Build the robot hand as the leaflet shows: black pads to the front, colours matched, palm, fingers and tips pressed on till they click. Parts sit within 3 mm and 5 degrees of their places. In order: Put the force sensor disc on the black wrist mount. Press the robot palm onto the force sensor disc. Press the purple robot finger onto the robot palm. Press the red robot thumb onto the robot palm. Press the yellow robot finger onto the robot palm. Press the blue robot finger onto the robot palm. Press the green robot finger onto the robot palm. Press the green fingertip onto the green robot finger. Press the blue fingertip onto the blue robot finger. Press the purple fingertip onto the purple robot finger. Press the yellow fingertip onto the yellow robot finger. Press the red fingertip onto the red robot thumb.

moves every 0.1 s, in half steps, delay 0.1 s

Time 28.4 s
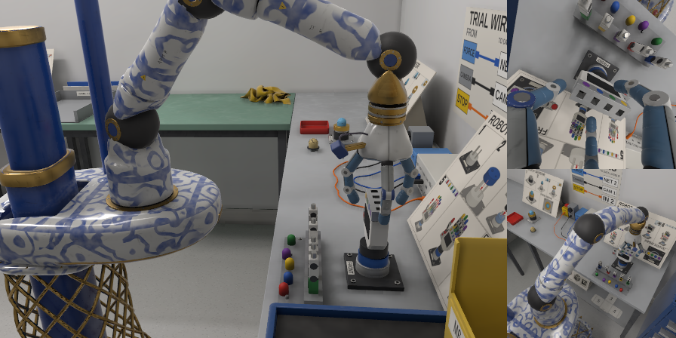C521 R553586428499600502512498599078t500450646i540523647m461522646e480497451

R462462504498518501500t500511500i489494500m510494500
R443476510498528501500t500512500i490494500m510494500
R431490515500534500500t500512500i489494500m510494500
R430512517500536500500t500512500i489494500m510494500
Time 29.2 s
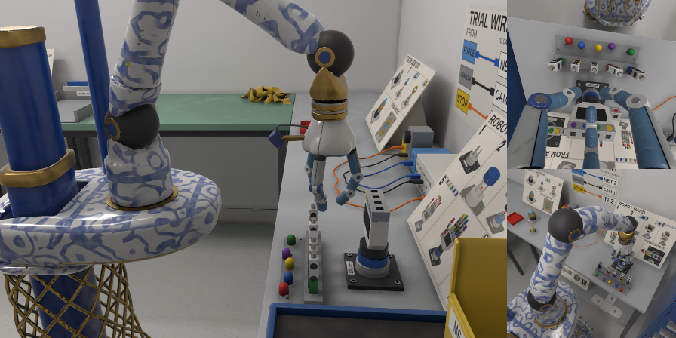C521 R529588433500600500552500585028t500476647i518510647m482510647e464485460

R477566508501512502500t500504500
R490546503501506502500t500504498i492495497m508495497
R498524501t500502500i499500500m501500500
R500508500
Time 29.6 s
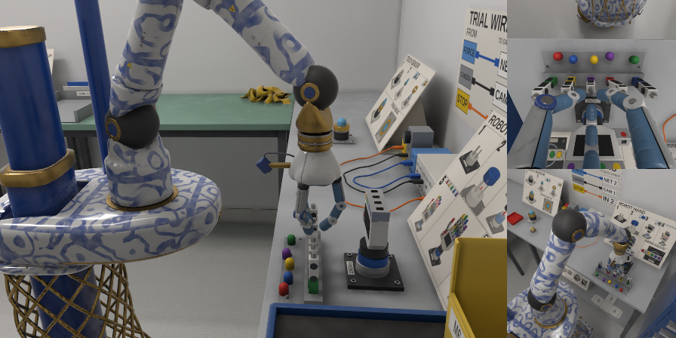C521 R525600434500600500559500580020t500481646i515509647m485509646e466486459

R500502500i503502501m497502501
hold
hold
R499514498
R501528498499502498500
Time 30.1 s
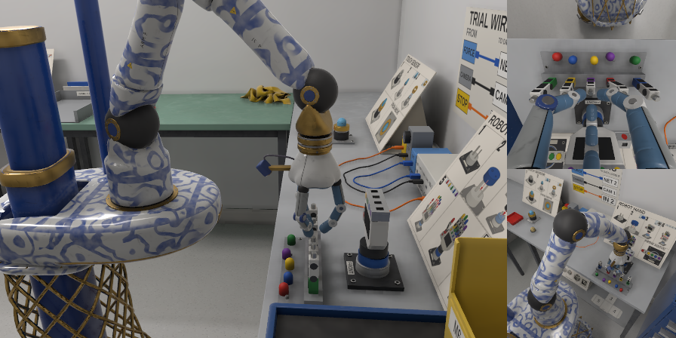C521 R525601434500600500560500580020t500482647i515509647m485509646e467486458

R501528498
R500518500
hold
hold
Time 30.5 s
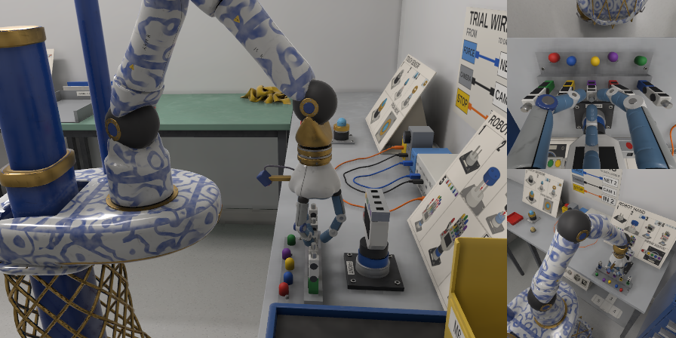C521 R525606434500600500560500580020t500482647i516509647m485509646e469488457

Rt500503500i497498500m502499500
Rt500505500i496497500m504497500
Rt500505500i496497500
Rt500505500i495497500m504497500
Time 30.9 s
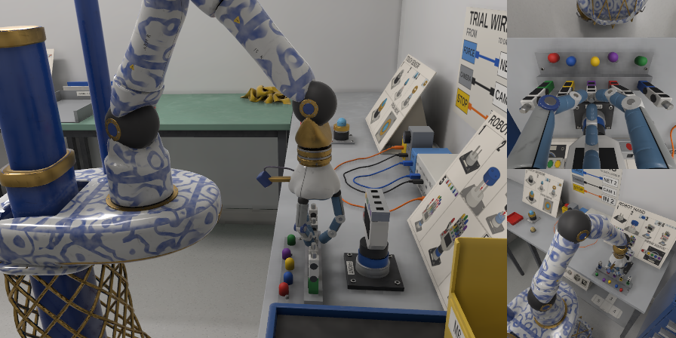C521 R525606434501600500560500580014t500485647i513507647m487508647e469488457

Rt500505500i495497500m504498500
Rt500505500i494497499m504498500
Rt500501500i493496499m504498500
Rt500500499m500500499
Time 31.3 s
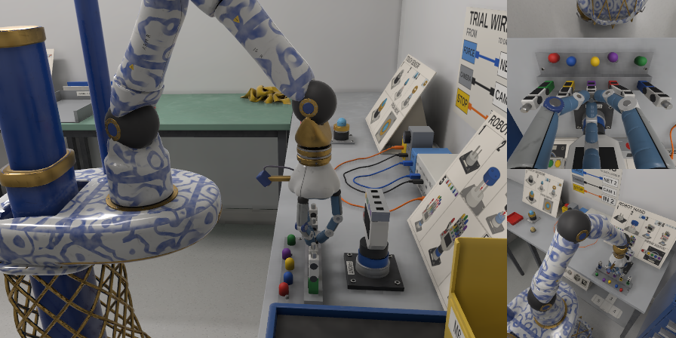C521 R525606434501600500560500580009t500488648i511507648m490506647e469488457

Rt500505498i494496497m504498498
Rt500511495i489494493m510495494
Rt500516493i484491489m516491491
Rt500516492i481488487m517490489
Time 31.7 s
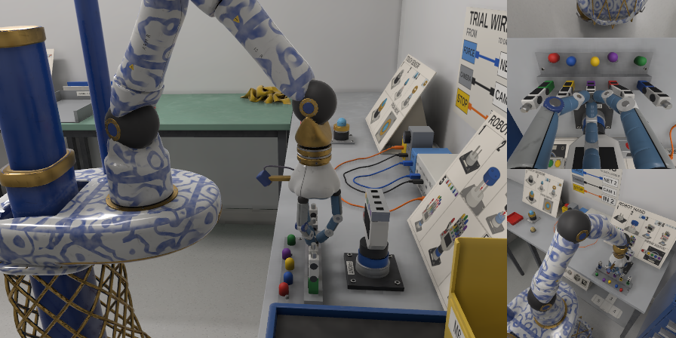C521 R525606434501600500560500580007t500489647i510507648m491506647e469488457

R500500500m517489489
R500486500m516489489
R500472500
R500470500
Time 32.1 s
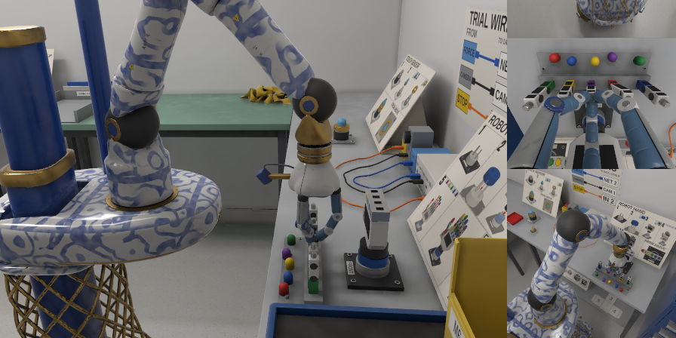C521 R525604434500600500560500580006t500489647i510507648m491506647e469488457

R500480500
hold
hold
hold
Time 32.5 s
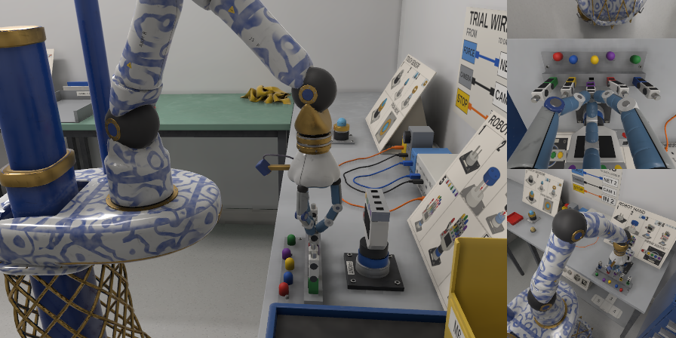C521 R525601434501600500560500580006t500489647i510507648m491506647e466486459

hold
R511476495501500502500
R522450488
R531426483501500502500
R536410480503500503500
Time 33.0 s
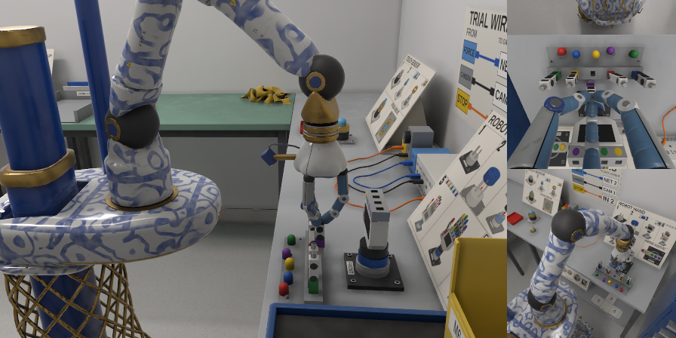C521 R528594432500600500560500580006t500489647i510507648m491506647e466486459

R542400478
R544402477503502503500
R549408476
R558422476502500501500
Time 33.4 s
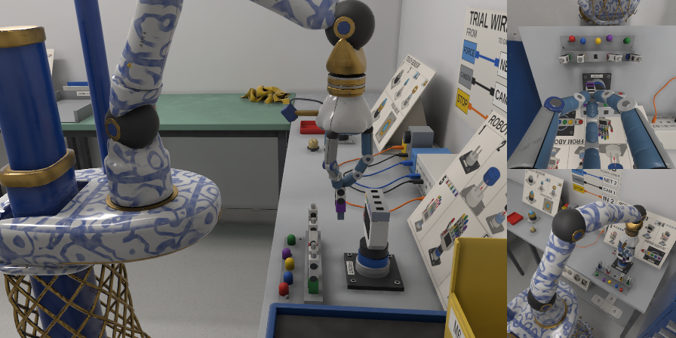C521 R537573428498600502561500579006t500489647i510507648m491506647e466486459

R565454480502500501500
R563490487
R547508491
R524508495
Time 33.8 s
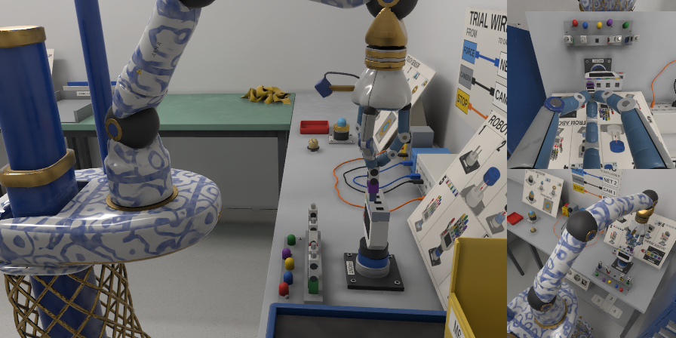C521 R550565424496600503561500579006t500489647i510507648m491506647e476492454

R508504498
hold
hold
hold
